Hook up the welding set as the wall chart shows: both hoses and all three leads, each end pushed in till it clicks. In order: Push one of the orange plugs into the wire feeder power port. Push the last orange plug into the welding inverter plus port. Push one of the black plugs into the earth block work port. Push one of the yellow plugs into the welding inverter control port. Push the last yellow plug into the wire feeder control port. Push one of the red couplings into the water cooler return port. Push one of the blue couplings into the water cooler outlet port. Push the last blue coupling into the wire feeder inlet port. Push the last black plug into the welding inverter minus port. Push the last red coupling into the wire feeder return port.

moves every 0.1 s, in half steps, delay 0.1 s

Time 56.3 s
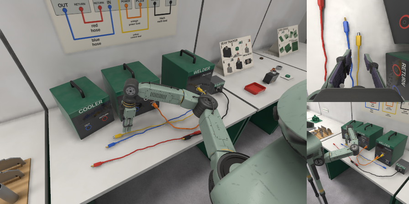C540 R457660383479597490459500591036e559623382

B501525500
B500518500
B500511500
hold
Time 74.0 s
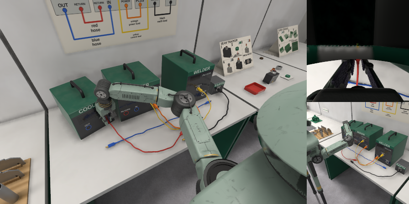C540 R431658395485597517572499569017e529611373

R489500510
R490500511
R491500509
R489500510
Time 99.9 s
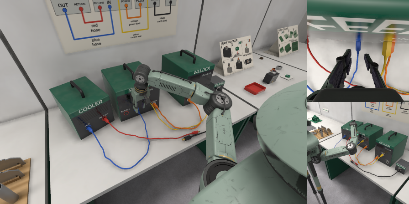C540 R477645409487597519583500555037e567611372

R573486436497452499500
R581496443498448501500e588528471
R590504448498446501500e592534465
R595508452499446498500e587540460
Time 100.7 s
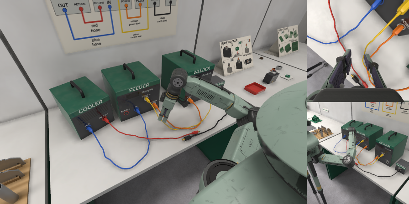C540 R513645387478597506525500597037e602620356

R599522466497448499500e575506422
R600526468497448499500e567508423
R600532468499448498500e563514419
R590536470500452500500e552514424
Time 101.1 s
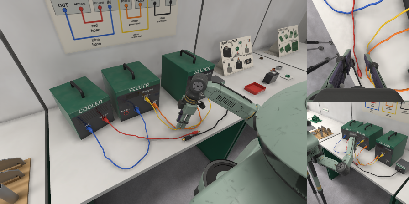C540 R537650379478597496483500599037e621623336

R565540478498464501500e534516446
R535536490497480499500e517506470
R516534497e512494479
R504526498e508488485
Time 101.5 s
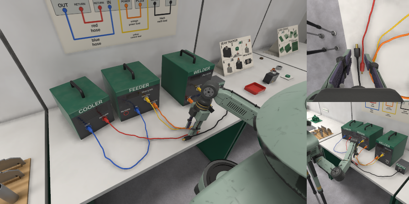C540 R546658376478597492466500594037e626625327

R502516499e504492494
hold
hold
hold
R483502493500498500477
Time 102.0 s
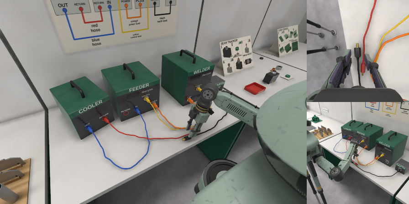C540 R546660376479597492466501594037e627624326

R468506484502496499500
R457512479503494501500
R454518478501494502500e490500520
R460528481
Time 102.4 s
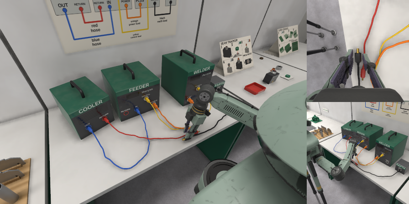C540 R539662373479597492463499593018e625625329

R475534490500498500500
R491534495
R497532499
R499522498
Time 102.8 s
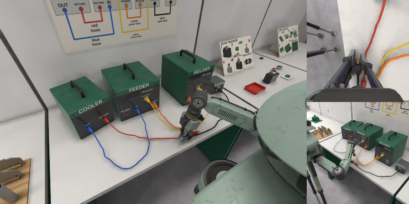C540 R535668371479597492462500592014e624627331

R500514500500500500529
hold
hold
hold
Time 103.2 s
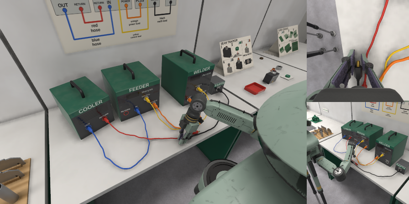C540 R535671371479597492462500592021e624629331

hold
hold
R503500501
R513500505
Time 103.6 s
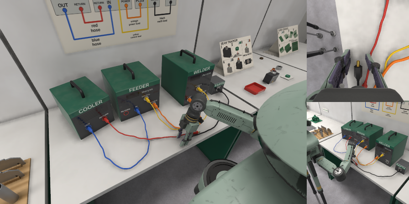C540 R535671371479597492462500592043e624629331

R528500511500500500488
R539500517e513500476
R544500519e516500473
R539500517e513500476
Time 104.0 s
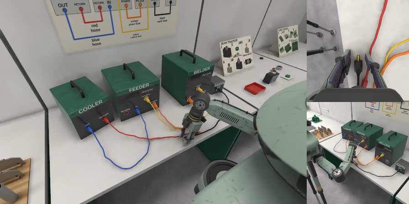C540 R540671373479597492462500592037e626629328

R530502512
R517502507
hold
hold
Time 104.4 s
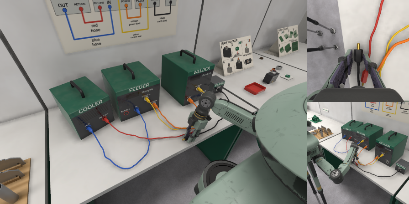C540 R546671375479597491462500592031e628630324

R500500500500500500470
hold
hold
hold
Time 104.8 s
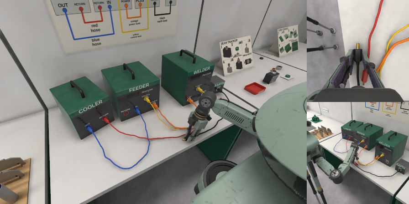C540 R546671375479597491462500592024e628630324

hold
hold
hold
hold
R501482502
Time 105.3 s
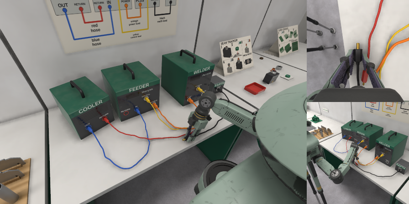C540 R546671375479597491462500592023e628630324

R504462503500502500500
R514444515500510500500
R531434532500518500500e502462495
R549430552500528500500e501456493
